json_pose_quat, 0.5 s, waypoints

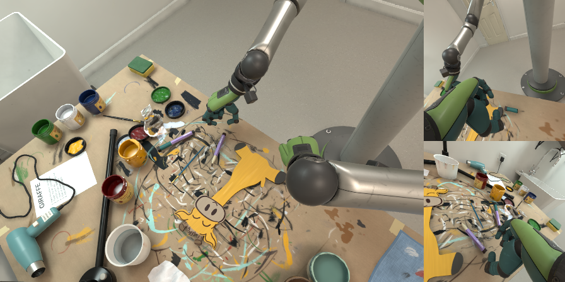R 669 31 813, 7 21 -98, 98 -18 3, 18, tips 17 23 107, 17 69 108, 6 44 74, -10 40 66, -22 39 60. L 505 275 918, -13 2 -99, 21 98 0, 16, tips 17 -25 106, 17 -69 108, 6 -43 74, -10 -40 66, -21 -39 60. Camera 686 489 1492, 3 -52 -86, -97 19 -15
{"right": {"position": [0.669, 0.031, 0.813], "rotation": [0.058, -0.763, -0.638, -0.092], "gripper": 0.018, "thumb": [0.017, 0.023, 0.107], "index": [0.017, 0.069, 0.108], "middle": [0.006, 0.044, 0.074], "ring": [-0.010, 0.040, 0.066], "little": [-0.022, 0.039, 0.060]}, "left": {"position": [0.505, 0.275, 0.918], "rotation": [0.068, -0.107, -0.992, -0.005], "gripper": 0.016, "thumb": [0.017, -0.025, 0.106], "index": [0.017, -0.069, 0.108], "middle": [0.006, -0.043, 0.074], "ring": [-0.010, -0.040, 0.066], "little": [-0.021, -0.039, 0.060]}}

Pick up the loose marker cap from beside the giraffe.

{"right": {"position": [0.683, 0.050, 0.809], "rotation": [0.077, -0.861, -0.487, -0.127], "gripper": 0.017, "thumb": [0.017, 0.024, 0.107], "index": [0.017, 0.070, 0.108], "little": [-0.021, 0.039, 0.060]}, "left": {"position": [0.506, 0.241, 0.836], "rotation": [0.079, -0.404, -0.910, -0.036], "thumb": [0.017, -0.025, 0.107], "index": [0.017, -0.070, 0.108], "middle": [0.006, -0.043, 0.075], "ring": [-0.011, -0.040, 0.066], "little": [-0.021, -0.039, 0.059]}}
